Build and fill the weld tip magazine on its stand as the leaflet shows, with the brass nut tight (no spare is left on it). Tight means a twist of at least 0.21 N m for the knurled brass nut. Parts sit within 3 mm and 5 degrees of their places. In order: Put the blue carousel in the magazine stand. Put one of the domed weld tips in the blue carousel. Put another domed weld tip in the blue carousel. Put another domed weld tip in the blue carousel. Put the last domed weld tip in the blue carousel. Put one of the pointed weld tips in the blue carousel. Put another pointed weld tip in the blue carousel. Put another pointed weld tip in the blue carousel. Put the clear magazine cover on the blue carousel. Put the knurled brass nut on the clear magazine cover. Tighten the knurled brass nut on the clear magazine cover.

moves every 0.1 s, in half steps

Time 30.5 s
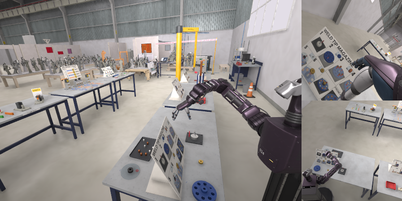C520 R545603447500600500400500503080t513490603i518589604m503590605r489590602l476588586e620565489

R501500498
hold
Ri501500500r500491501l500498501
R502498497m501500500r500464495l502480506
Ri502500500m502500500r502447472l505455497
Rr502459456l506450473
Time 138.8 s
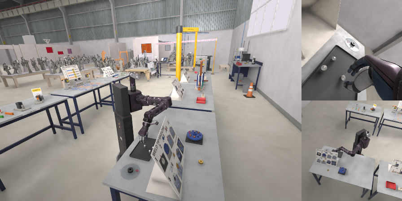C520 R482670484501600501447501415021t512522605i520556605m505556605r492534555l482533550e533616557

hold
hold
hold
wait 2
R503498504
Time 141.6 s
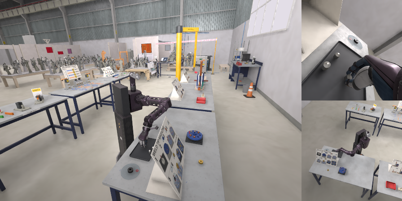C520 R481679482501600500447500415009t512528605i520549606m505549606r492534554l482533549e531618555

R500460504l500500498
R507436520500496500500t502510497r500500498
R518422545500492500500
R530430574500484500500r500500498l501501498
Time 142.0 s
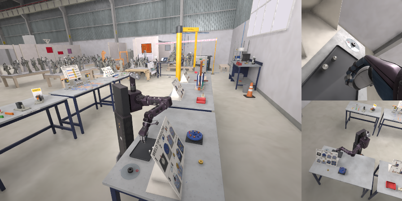C520 R482670485501600500449500414008t511528605i521549606m505549605r492534552l482533547e534615559

R538452595500478500500t502511497m500496498r500500498
R545472608500474500500t503512496i498492498m500495498r500500498l500501498
R549482613500472500500t503514495i498492497r500500498l500500498
R557484608502472501500r500501498l500500498
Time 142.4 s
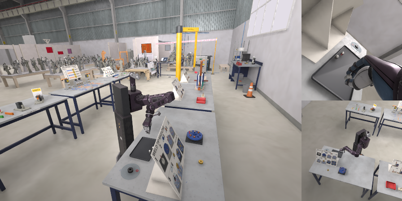C520 R491660506501600499465499407008t512528605i520549606m505549605r492534549l482534544e543609577

R568484596502470501500t502513496i498491497l500501499
R586486571502466501500m500494497
R604488543502464501500
R614490514503466499500r500501499
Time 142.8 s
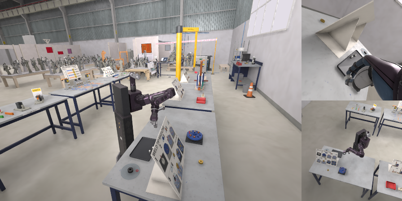C520 R505658520500600499483499401008t512528605i520549606m505549605r492535548l482535543e547606598

R616492490501466498500
R614494477501464498500
R616494473500464500500
R616492473500464500500
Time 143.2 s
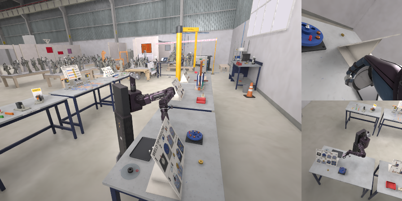C520 R529657518500600500508500400008t512528605i520549606m506549605r492535547l482535543e548607603

R617492472499464497500
R615492471499464497500
R614492472499466497500
R616492473499466497500
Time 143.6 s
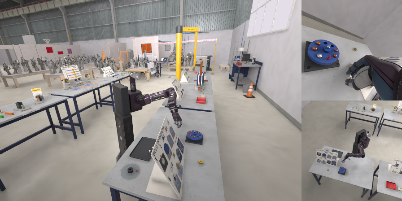C520 R555655512499600500535501406008t512528605i520549606m506549605r492535547l482535543e548608599

R616492473499468497500
R615494471499470497500e494510441
R615494471499472497500e491514435
R610504472499474497500e488526427
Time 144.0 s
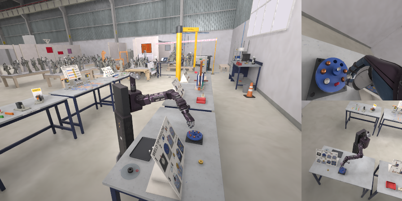C520 R579654506499600500554501416008t512528605i520549606m506549605r492535547l482535543e547610589

R604520474499478497500e484540418
R581540479499482497500
R545552489
R515546494499496497500
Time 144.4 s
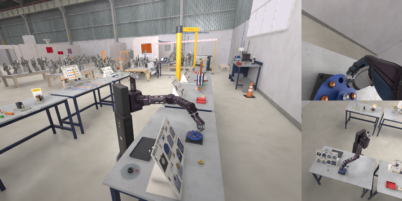C520 R596660503499600500564501423008t512528605i520549606m506549605r492535547l482535543e545618576

R501524498t503513496m499495498r499501500
Rt503511497m499496499
Rt503510497i499493497m500497499
hold
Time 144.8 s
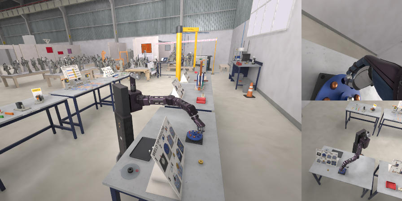C520 R597664502500600500564500423008t513528605i520549606m505549605r491536547l482535543e545620576

hold
hold
R496498503
Ri498492498
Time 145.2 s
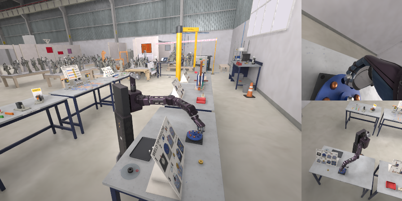C520 R596664502500600500564500423008t513528605i521549606m505549605r491536547l482535543e545620576

R496498503
Rt502511496
hold
Ri498491497m500496498
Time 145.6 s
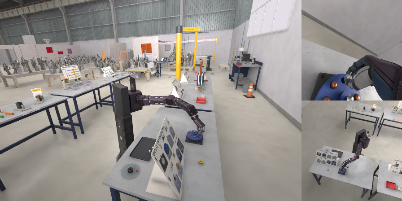C520 R596664502500600500564500423008t513528605i521549606m505549605r491536547l482535543e545620576

R498500503t502512497
R498508503
R496516503
R497518501
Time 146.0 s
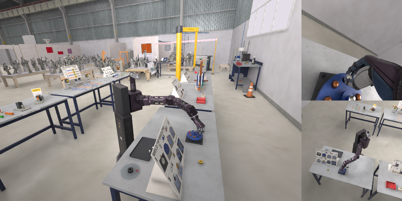C520 R596666502500600500564500423008t513528605i521549606m506549605r491536547l482535543e545621576

R497516501
R499514502
R498512503
R498508503
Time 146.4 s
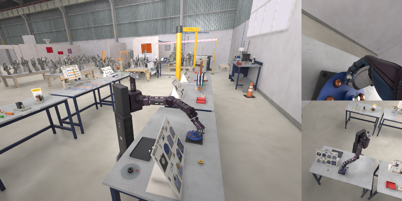C520 R596669502500600500564500423008t513528605i521549606m506549605r491536547l482535543e545623576

hold
Rt502513496i497491496m499496498
hold
hold
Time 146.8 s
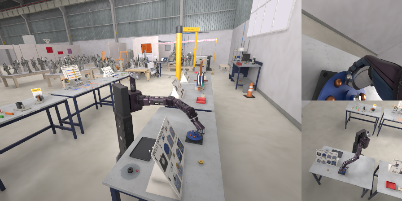C520 R596670502500600500564500423008t512528605i520549606m505549605r491536547l482535543e545623576

Rt502507498i499495499m500498499
R497498501t501500500i501500500m501500500
R497496501t500498500i501502500m501502500
R499492502t500496500i500504500m500504500
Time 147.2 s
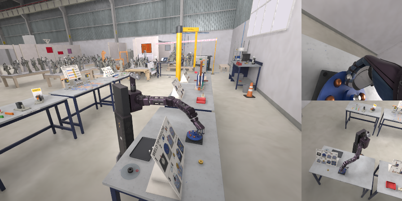C520 R596670502500600500564500423011t513526605i521551606m506550605r491536547l482535543e545623576

R498470503t500494500i500508500m500507500r500500501l500500501
R493446505i499506499r500500503l500500503
R470428508500502500500t500498499i499503499m500503500r500499504l500498504e499452518
R447424514500504500500i499500500r501497504l500499502
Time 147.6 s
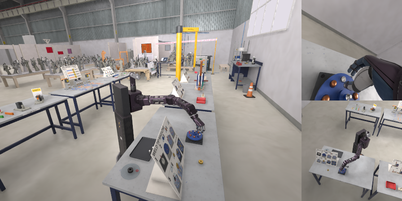C520 R594661503500600500564500423023t513521605i520557605m506557605r491536550l482534546e545617578

R418446520500506500500t500501500i500499500r501498503l501498503
R396474526500508500500t500501500r500499503
R385496529499510502500l500500501
R384502531499510502500l500500501
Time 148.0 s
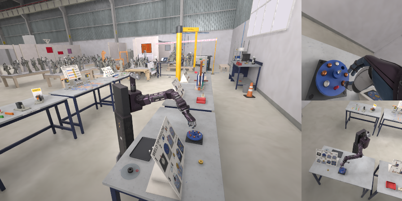C520 R576654507501600500560499420021t513522604i520556605m505556605r492533554l482533548e546607590

R385504529501510503500r500500501l500500501
R383506528502510501500e493470524
R383506528501512503500l500500501
R385506529501512503500
